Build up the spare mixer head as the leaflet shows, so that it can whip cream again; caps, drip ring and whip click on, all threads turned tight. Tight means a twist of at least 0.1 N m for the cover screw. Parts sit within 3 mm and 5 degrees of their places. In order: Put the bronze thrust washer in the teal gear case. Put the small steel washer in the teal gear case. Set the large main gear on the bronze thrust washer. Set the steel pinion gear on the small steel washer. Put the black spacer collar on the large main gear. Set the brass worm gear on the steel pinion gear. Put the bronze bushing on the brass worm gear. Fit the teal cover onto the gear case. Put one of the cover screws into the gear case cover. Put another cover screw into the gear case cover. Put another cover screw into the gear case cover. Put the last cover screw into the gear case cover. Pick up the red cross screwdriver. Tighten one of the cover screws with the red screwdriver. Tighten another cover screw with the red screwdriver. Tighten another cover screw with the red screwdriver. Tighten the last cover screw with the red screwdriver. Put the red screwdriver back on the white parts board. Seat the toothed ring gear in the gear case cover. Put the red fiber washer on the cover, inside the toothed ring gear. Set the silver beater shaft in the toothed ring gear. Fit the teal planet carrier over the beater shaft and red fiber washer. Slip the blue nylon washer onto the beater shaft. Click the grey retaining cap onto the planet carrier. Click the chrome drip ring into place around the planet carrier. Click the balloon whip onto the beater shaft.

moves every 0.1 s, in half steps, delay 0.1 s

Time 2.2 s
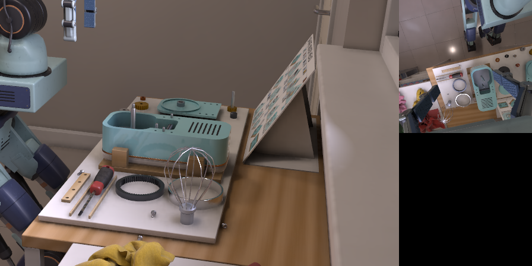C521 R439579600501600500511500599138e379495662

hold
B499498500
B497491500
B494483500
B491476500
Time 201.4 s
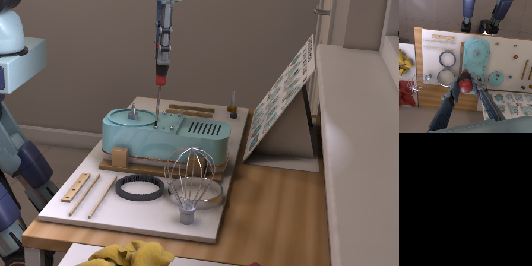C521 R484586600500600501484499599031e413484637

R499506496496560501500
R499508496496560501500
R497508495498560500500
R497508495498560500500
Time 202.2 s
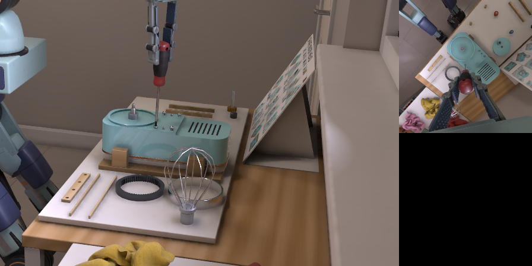C521 R483586599500600501568499573031e414484639

R495508497498560500500
R495506497497560503500
R498506498497560503500
R496508499498560500500
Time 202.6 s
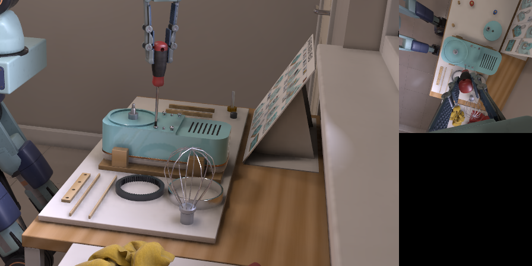C521 R482586599500600501593499536031e414484641

R496508499498560500500
R496506499497560503500
R496506501497560503500
R496508501498560500500
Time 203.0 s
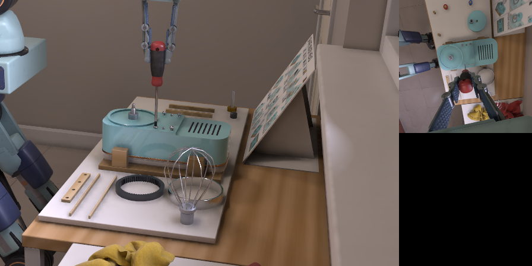C521 R481587599500600501600500492031e414484642

R496508499498560500500
R498508500498560502500
R498508502497562503500
R497506503496560501500
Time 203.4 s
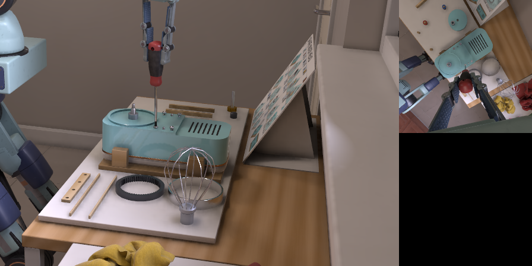C521 R481587599500600501586500449031e415484644

R496508501498560500500
R498508500498562500500
R500508502498562502500
R500508502498560500500
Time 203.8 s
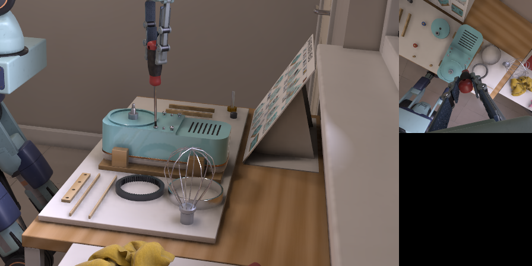C521 R480587600500600501555501417031e415484646

R498506502498560500500
R500506502498560500500
R501506504496560501500
R501508504496560501500
